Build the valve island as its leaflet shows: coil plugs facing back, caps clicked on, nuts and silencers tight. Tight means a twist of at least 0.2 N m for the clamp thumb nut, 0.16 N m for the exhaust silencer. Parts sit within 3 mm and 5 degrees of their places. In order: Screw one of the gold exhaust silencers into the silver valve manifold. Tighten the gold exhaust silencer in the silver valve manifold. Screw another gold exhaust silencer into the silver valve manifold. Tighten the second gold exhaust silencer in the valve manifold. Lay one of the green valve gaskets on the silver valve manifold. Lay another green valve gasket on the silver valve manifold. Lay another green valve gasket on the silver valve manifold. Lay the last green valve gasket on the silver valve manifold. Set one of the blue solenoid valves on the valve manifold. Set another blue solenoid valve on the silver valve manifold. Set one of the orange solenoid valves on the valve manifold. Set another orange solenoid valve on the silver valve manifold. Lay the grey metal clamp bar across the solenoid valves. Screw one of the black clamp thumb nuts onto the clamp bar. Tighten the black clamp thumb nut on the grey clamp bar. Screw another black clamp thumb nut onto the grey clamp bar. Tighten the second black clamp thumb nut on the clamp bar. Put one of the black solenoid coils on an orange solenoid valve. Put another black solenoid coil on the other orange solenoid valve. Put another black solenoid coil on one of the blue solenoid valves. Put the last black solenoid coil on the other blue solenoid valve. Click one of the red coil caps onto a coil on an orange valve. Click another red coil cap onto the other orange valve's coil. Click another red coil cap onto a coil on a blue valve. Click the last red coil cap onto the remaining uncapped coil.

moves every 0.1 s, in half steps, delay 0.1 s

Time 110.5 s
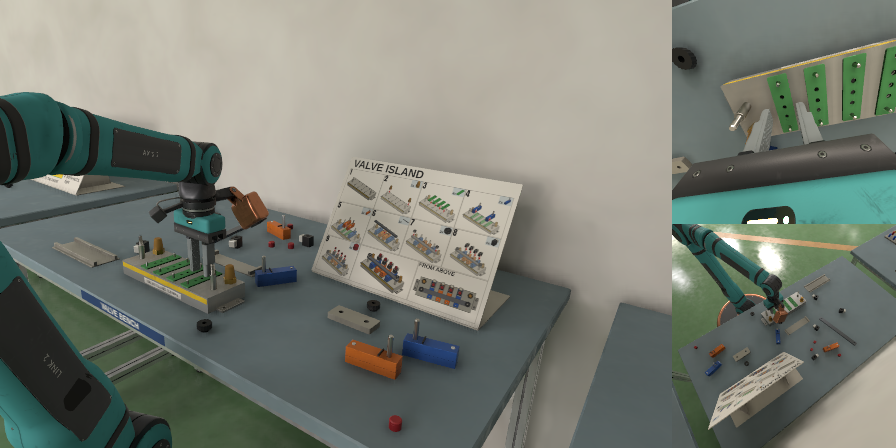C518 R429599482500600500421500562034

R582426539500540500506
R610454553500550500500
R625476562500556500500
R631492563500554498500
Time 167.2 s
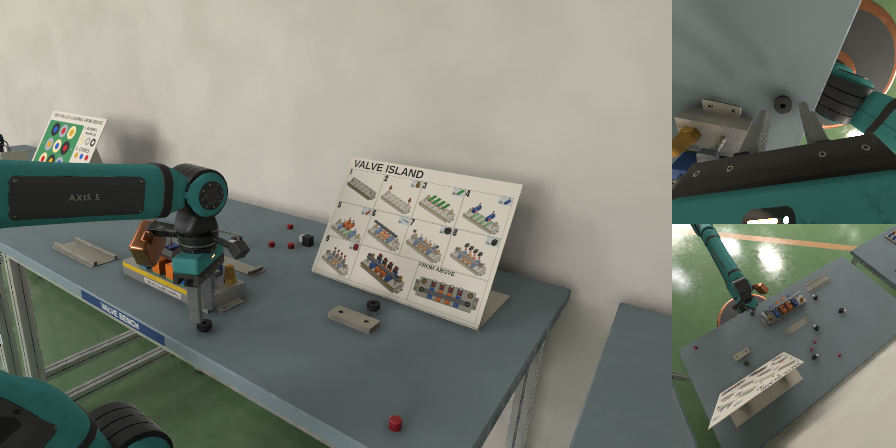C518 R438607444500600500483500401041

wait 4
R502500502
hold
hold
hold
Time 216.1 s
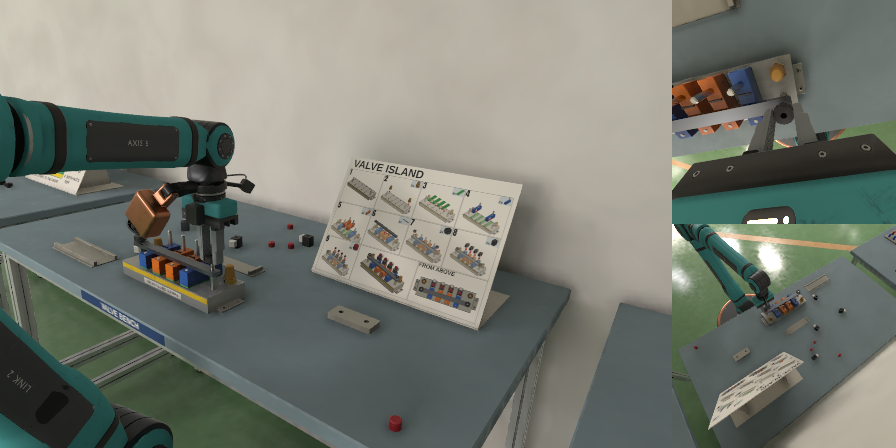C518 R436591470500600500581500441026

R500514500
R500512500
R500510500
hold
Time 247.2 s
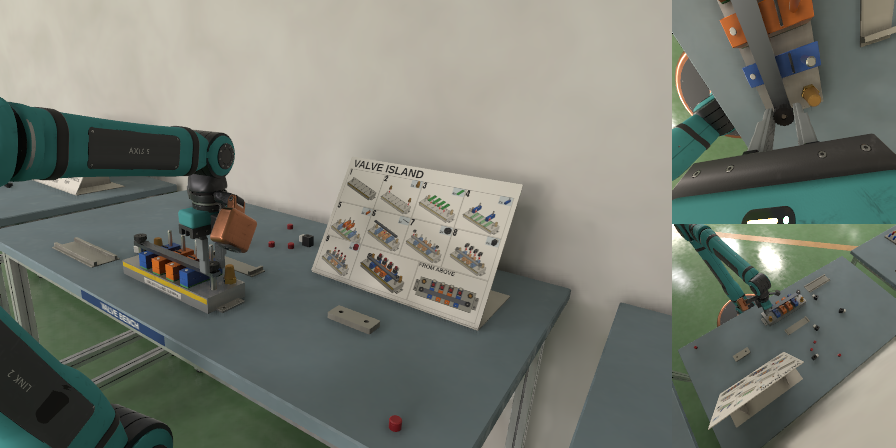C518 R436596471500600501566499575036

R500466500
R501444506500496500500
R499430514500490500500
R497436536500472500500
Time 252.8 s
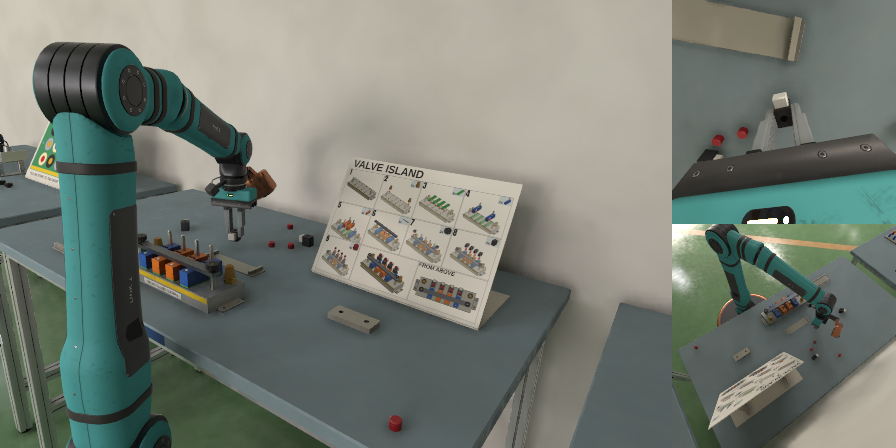C518 R431601549500600500401500515021

R487374416500388500500
R488390412500384502500
R488422410500382502500
R488450410498380502500
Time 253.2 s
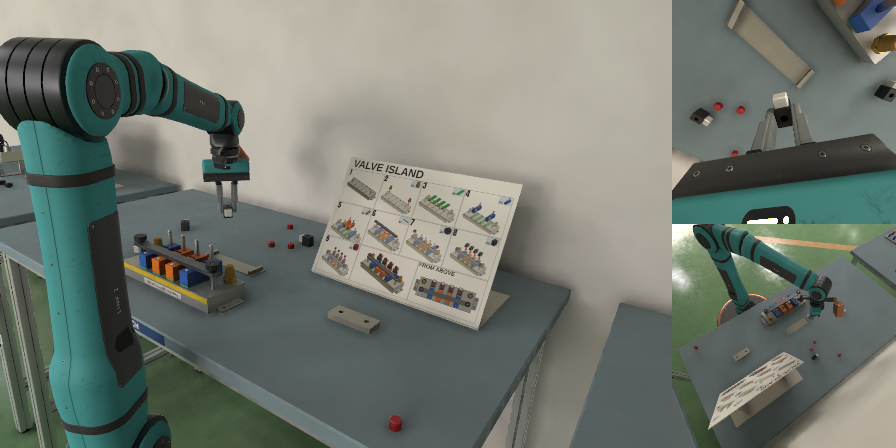C518 R429582537500600500410501456021

R486476410498380500500
R486490412498380500500
R486496412500380500500
R486498412500380500500
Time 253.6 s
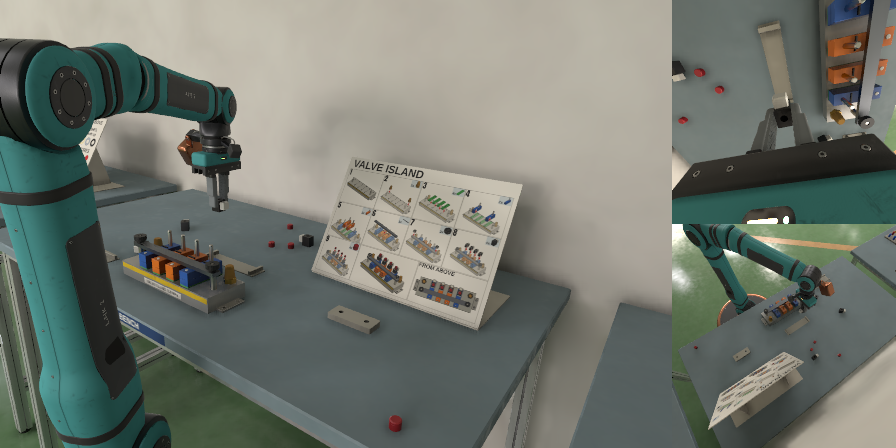C518 R427578523500600500457500410021

R486498410500380500500
R486498410498380500500
R486498412498382500500
R487498416498386500500
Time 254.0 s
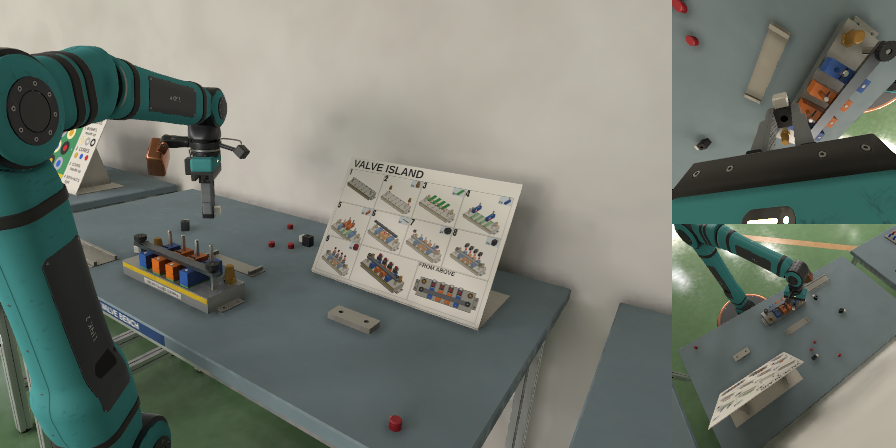C518 R424578509500600501523501403021

R487498424498396500500
R490498435498412500500
R493498452498436500500
R496498469498458500500
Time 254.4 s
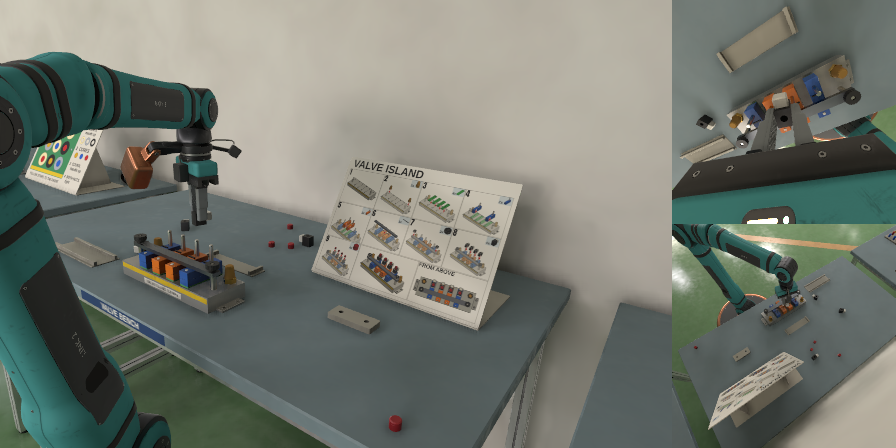C518 R422578497500600500571500430021

R497500483
R499506492500490500500
R499520496
R498532498
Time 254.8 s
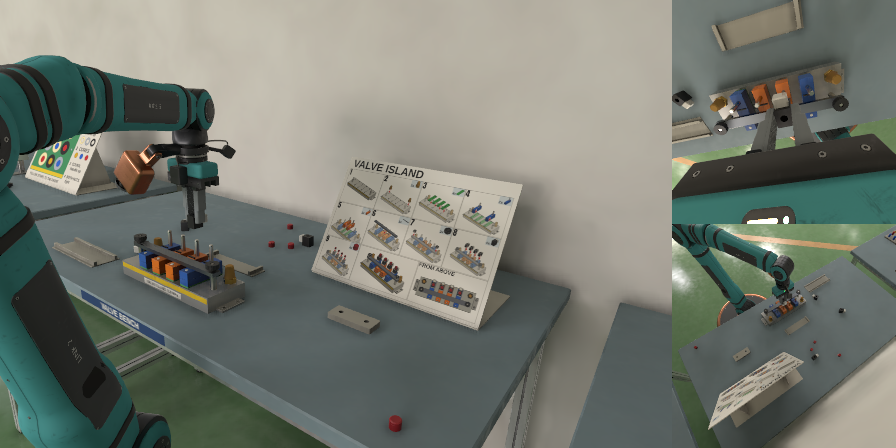C518 R422578494500600500580500440021

R498534500
R500526500
R500514498
hold
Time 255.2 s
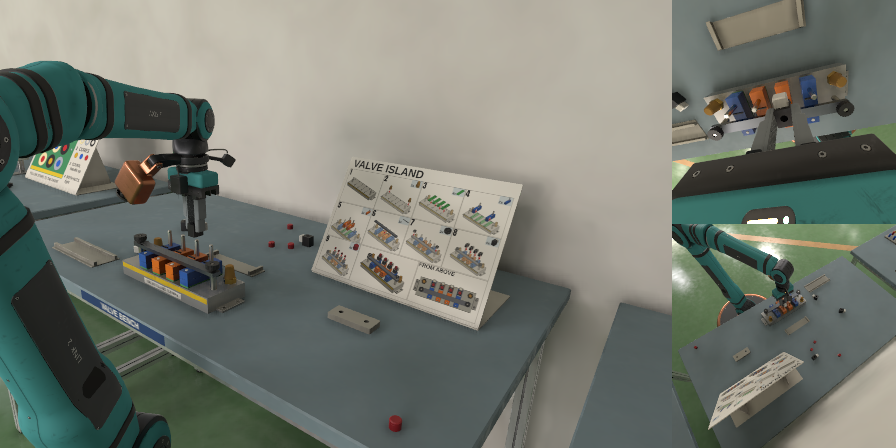C518 R422584494500600500580500441021

hold
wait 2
R500500500
R500504502
R500508502
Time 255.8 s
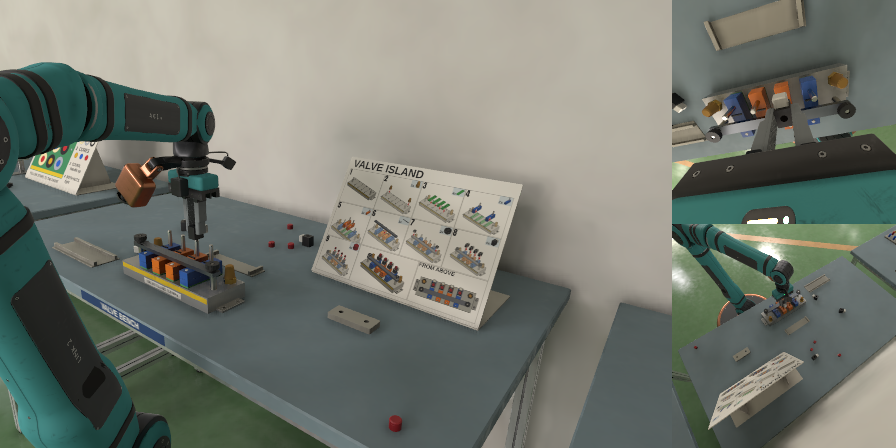C518 R422584494500600500580500441021

R500510502
R498512500
R498512498
R498514498
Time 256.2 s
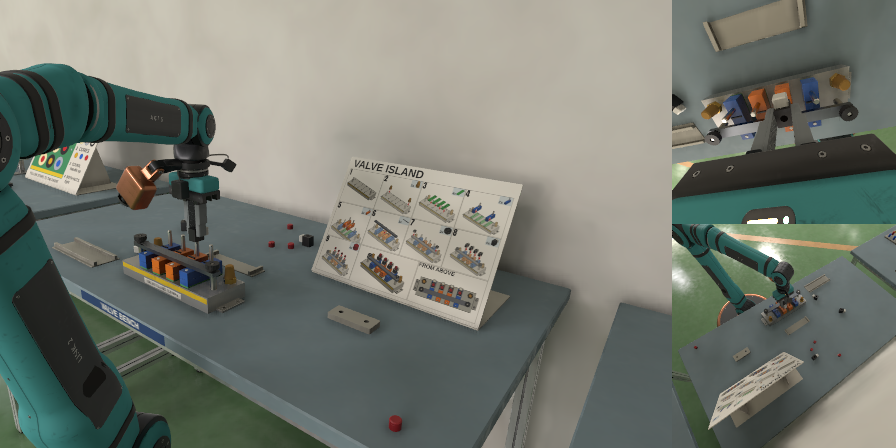C518 R422586495500600500580500441021

R500514498
R500514498
R500512498
R498512498
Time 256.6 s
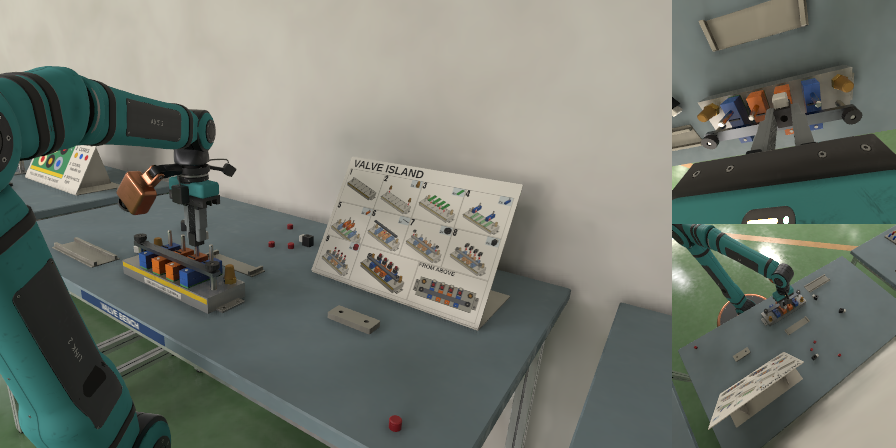C518 R422589495500600500580500441021

R498512500
R498514500
R500514500
R500514498
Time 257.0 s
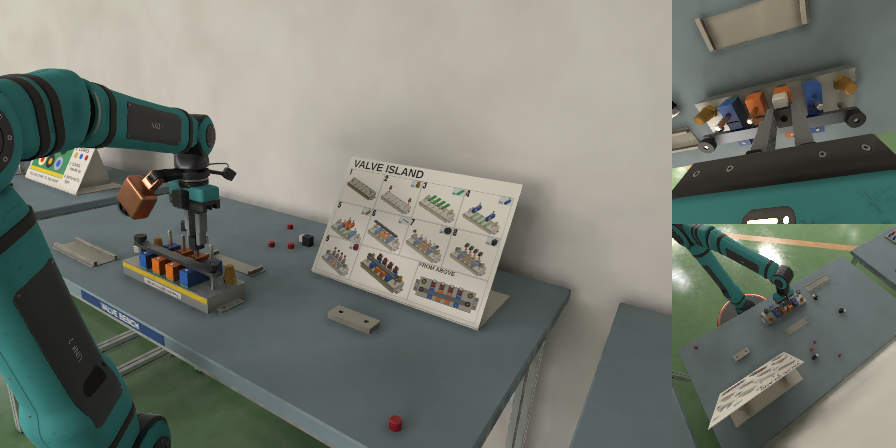C518 R422591495500600500580500441021

R500514498
R498512498
R498512498
R498510498
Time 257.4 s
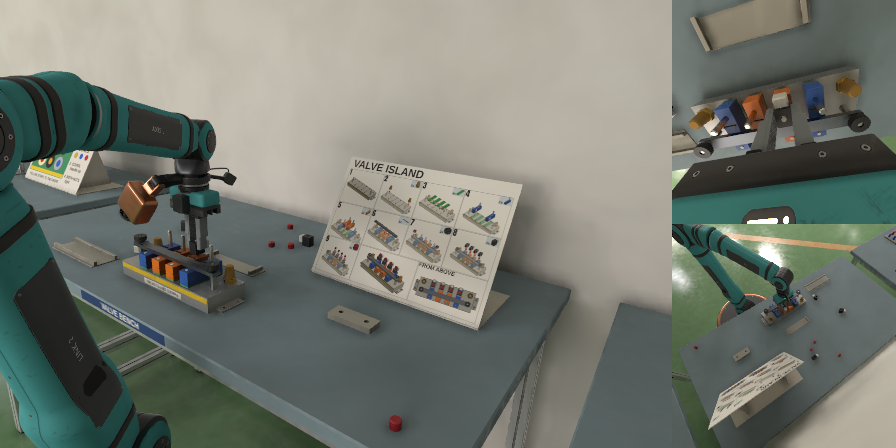C518 R422594495500600500580500441021

R500508498
R500506498
hold
hold
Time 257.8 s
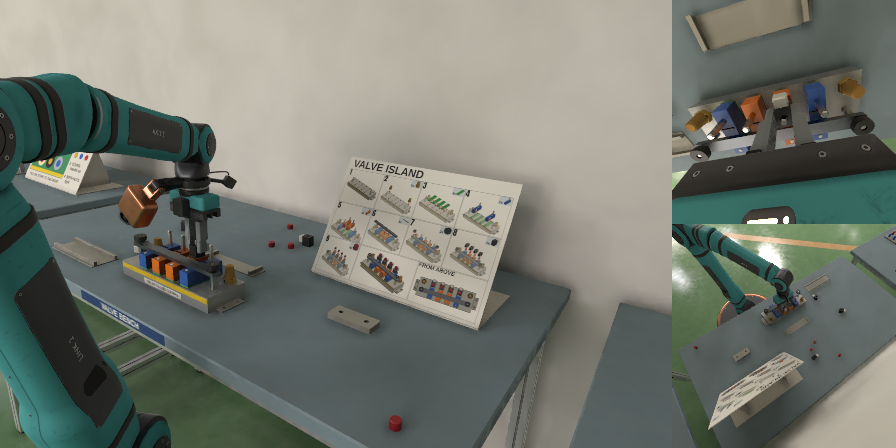C518 R422595495500600500580500441021

R500500500500500500510
R498496500500500500509
R498484498
R498466498
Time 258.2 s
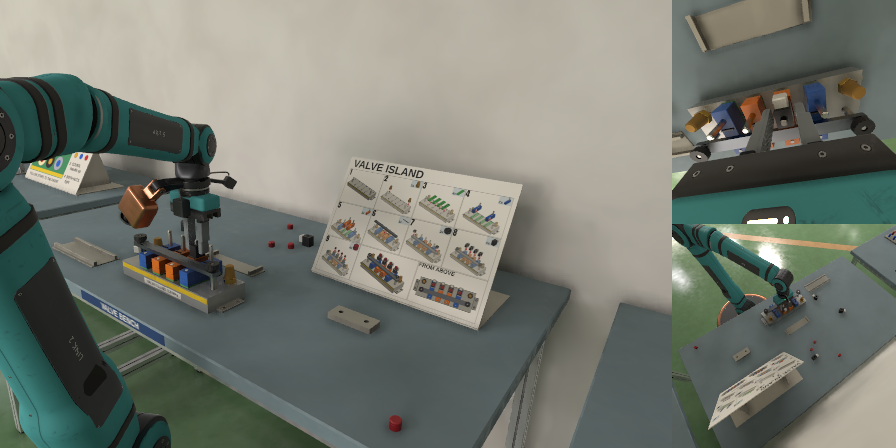C518 R422595495500600500580500441030

R500442498
R498428500
R491436506500498500500
R479454514500494500500
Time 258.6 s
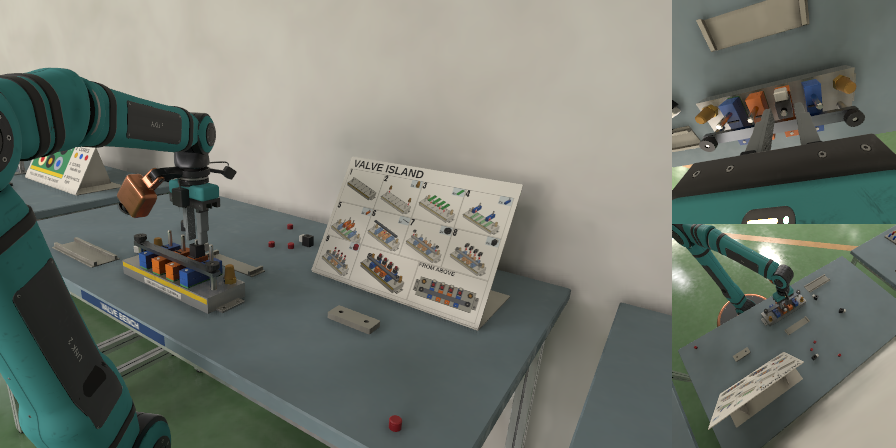C518 R422587495500600500580500441030

R457476537500486500500
R435488557500478500500
R412496580500470500500
R396498591500468500506
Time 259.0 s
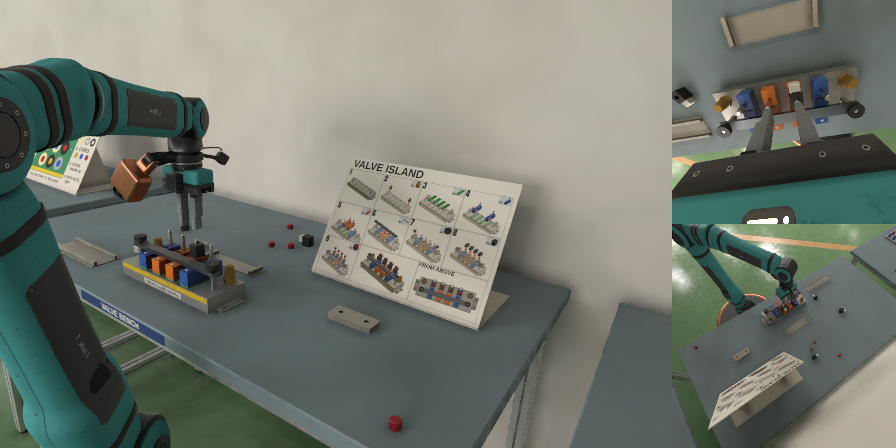C518 R415582501500600500585500447030

R386500599500468500500
R382500602500468502500
R382500602500470502500
R384500603500472502500
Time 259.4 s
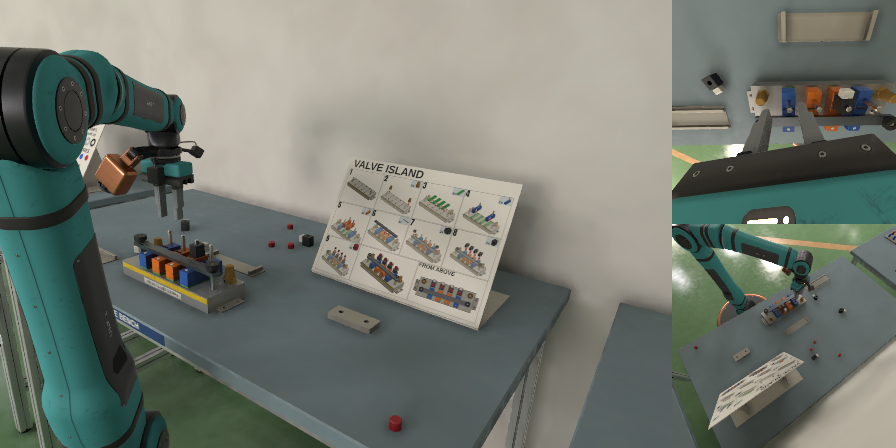C518 R398582517501600499593499463036

R389504598502476502500
R396512591502480502500
R416538572502484502500
R435566555
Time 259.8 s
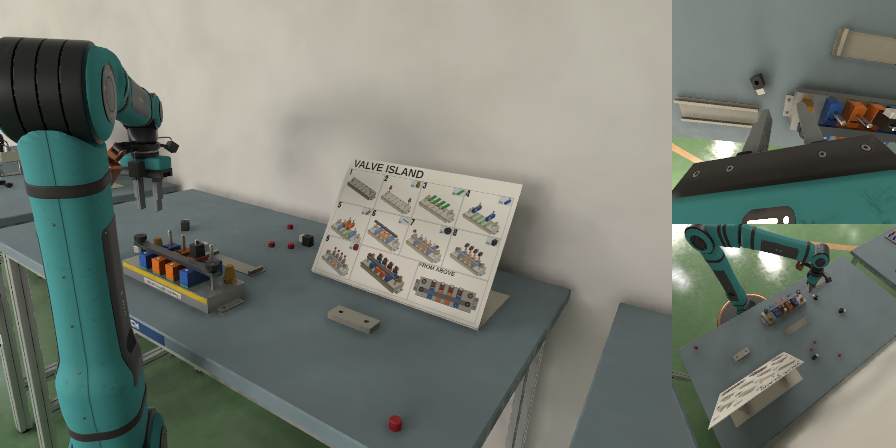C518 R381584533501600499597499475036

R461588534502494500500
R479596516502496500500
R493586505
R498570500
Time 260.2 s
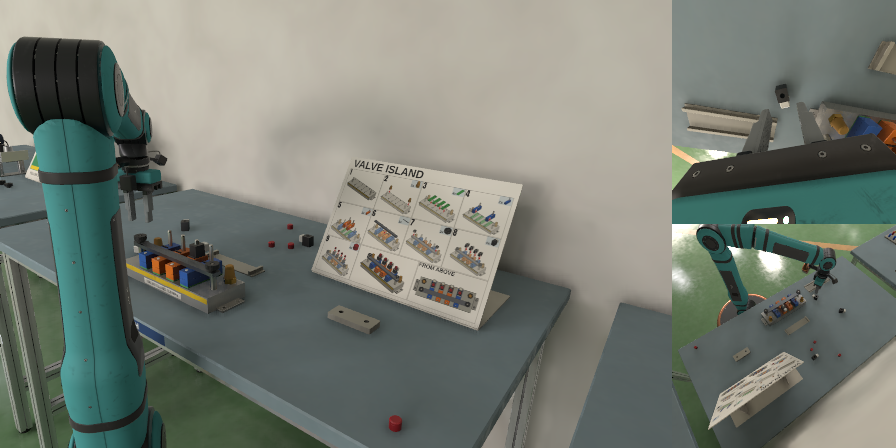C518 R374597539501600500598499479036

R500546498
R500526498
R500510498
hold
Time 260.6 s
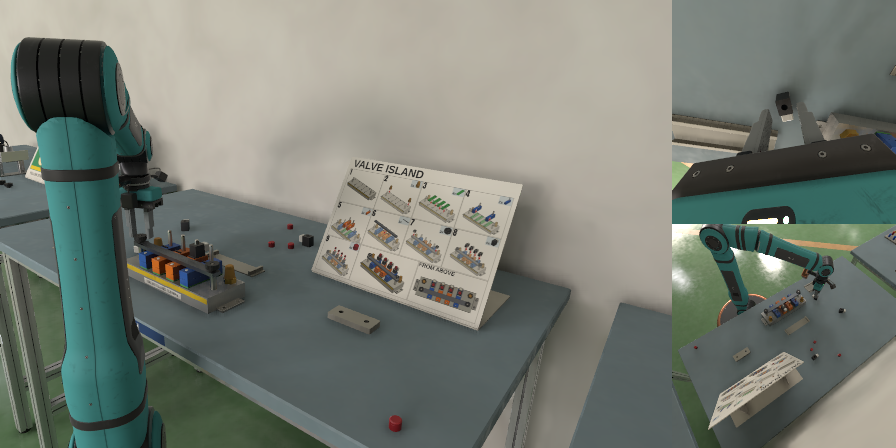C518 R374605539500600500598500479036

hold
hold
R501506496
R503514496
R503526496
